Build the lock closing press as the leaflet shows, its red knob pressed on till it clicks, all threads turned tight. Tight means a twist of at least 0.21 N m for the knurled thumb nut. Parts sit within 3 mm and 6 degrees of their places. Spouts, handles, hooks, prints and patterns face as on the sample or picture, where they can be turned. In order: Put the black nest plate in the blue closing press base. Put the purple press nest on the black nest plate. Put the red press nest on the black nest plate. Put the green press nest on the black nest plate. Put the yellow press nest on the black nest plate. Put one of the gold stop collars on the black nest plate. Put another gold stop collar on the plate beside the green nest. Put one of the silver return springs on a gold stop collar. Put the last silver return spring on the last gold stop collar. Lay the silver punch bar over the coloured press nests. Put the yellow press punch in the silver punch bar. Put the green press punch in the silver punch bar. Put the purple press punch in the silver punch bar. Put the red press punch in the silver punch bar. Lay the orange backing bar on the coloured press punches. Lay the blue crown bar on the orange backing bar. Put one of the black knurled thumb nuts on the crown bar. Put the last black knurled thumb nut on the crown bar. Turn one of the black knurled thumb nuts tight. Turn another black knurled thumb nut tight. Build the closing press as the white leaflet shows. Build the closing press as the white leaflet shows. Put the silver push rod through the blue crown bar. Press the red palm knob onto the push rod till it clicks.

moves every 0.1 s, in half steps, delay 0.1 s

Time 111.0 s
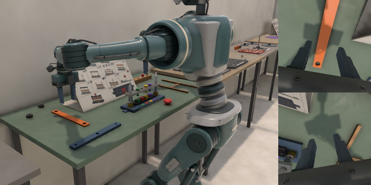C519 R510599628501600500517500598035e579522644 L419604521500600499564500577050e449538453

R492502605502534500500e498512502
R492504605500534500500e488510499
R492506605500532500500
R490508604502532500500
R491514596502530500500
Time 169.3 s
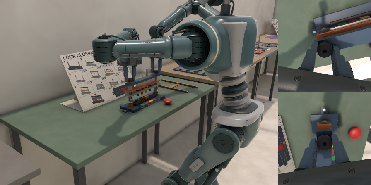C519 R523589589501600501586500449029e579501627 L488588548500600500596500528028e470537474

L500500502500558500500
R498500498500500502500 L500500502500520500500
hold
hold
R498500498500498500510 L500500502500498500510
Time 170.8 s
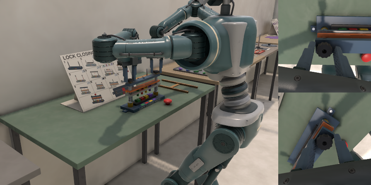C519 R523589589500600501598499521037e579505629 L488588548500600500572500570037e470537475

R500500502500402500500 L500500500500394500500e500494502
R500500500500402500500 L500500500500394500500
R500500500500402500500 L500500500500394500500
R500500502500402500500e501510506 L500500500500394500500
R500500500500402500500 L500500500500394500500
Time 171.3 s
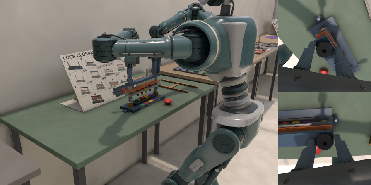C519 R523589589501600501541499591037e580510632 L488588548500600500478500598037e470536475

R500500500500402500500 L502500500500394500500
R500502500500402500500 L500500500500394500500
R500500500500404502500 L500500500500394500500
R500500500500402500500e503510505 L500500498500394500500
R500500500500402500500 L500500500500394502500e498494498
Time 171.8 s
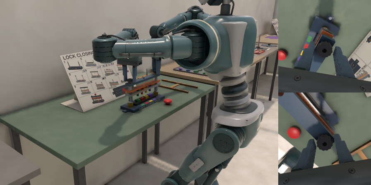C519 R523589589500600500451500587037e580514634 L488588548501600500406501533037e470537475

R500500500500402500500 L500498500500394502500
R502500500500402500500 L500498500500394500500
R500500500500402500500 L500500500502394500500
R500500500500402500500e500506502 L500500500500394500500
R500500500500402500500 L500500500500394500500
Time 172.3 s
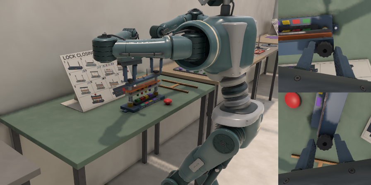C519 R523589589500600500401500511037e580518635 L488588548500600500422500437037e470536474

R500500500500402500500 L500500500500394500500
R500500500500402500500 L500500500500394500500
R500500502500402500500 L500500500500394500500
R500502500500402500500e498504500 L500500500500396500500e500494500
R500500500500402500500 L500500500500396500500
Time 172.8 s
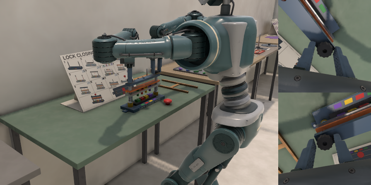C519 R523589589501600500433501426037e580521636 L488588548500600500512500401037e470537474

R500498500500402500500 L500500500500394500500
R500500500500410500500 L500500500500400500500
R500500500500444500500 L500500500500438500500
hold
R500500500
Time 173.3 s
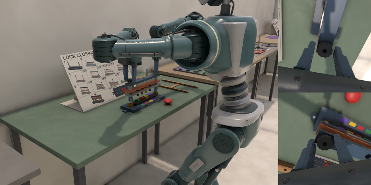C519 R523589589501600500498500400037e580523636 L488588548500600500578500438037e470537474

R500500500500500500463 L500500500500500500463
hold
hold
hold
R500500500500508500500 L500500500500508500500
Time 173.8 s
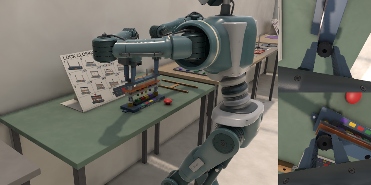C519 R523589589501600500498500400028e580523636 L488588548500600500578500438029e470537474

R500500500500542500500 L500500500500546500500
R500500500500580500500e500488498 L500500500500586500500
R500500500500596500500 L500500500500602500500
R500500500500600500500 L500500500500604500500e500496500
R500500500500600500500 L500500500500606500500
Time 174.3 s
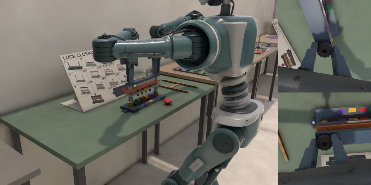C519 R523589589501600500442500419028e580521636 L488588548500600500526500403028e470537474

R500500500500600500500 L500500502500606500500
R500500500500600500500e499486496 L500500502500606500500
R500500500500600498500 L500500502500606500500
R500500500500600500500 L500500502500606500500e500492502
R500500500500600500500 L500500502500606500500
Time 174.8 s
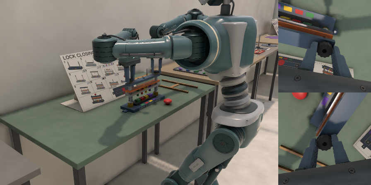C519 R523589589501600500400501501028e580518635 L488588548500600500432500427028e470537474

R500500500500600500500 L500500502500606500500
R500502500500600500500e499486496 L500500502500606500500
R500502500500600500500 L500500502500606500500
R500502500500600500500 L500500502500606500500
R500502500500600500500 L502500502500606500500
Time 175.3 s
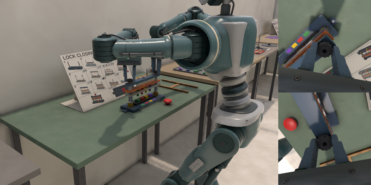C519 R523589589500600501443500582027e580515634 L488588547500600500402500519028e470536474

R500502500500600500500e499482494 L502500502500606500500
R500502500500600500500 L502500502500606500500
R500502500500600500500 L502500502500606500500
R500502498498598500500 L502500502500606500500e500494502
R500502498500598500500 L502500502500606500500
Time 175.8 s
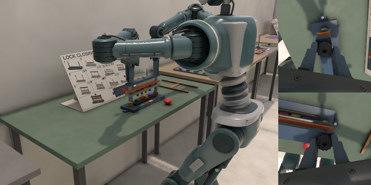C519 R523589589500600501535499594027e580511633 L488588548500600500464500593028e470537475

R500502498500600500500e496480489 L502500502500606500500
R500502498498600500500 L502500500500608500500
R500502498498600500500 L502500500500606500500
R500502498500600500500 L502500500500606500500
R500502498500600500500 L502500500500606500500
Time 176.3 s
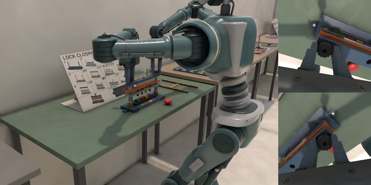C519 R523589589501600501597499526027e579507630 L488588548500600500560500580028e470537475

R500502498500600500500e497476485 L502500500500606500500e500494500
R500502498500600500500 L500500500500606500500
R498502498500592500500 L500500500500598500500
R498502498498556500500 L500500500500562500500
R498502498498520500500
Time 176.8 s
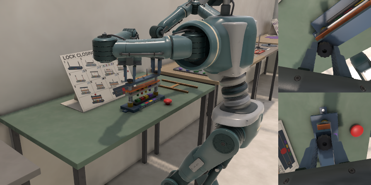C519 R523589589501600501581500441027e579501627 L488588548500600500600500498028e470536474

hold
hold
R498502498500498500510 L500500500500500500510
L500500500500500500508
hold
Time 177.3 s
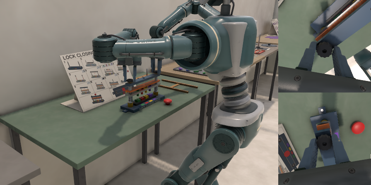C519 R523589589501600501579500438033e578500626 L488588548500600500600500494037e470537474

R500500500
R500498500500492500500 L500500500500492500500
R500498500500458500500 L500500500500456500500
R500500500500422500500 L500500500500416500500
R500502500500406500500 L500500500500398500500
